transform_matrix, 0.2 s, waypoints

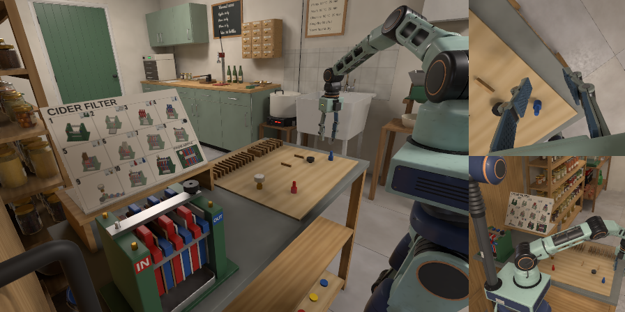R 490 -434 97, -1 0 -100, -44 -90 1, 60. Base. Camera -2 722 486, 65 -66 -38, -72 -69 -4
matrix: 0.898 -0.440 -0.009 0.490 -0.440 -0.898 -0.002 -0.434 -0.007 0.005 -1.000 0.097; gripper: 0.060
base: 0.000 0.000 0.000

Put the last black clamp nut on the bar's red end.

matrix: 0.898 -0.441 -0.007 0.490 -0.441 -0.898 -0.001 -0.433 -0.006 0.004 -1.000 0.097
base: -0.001 0.011 0.002
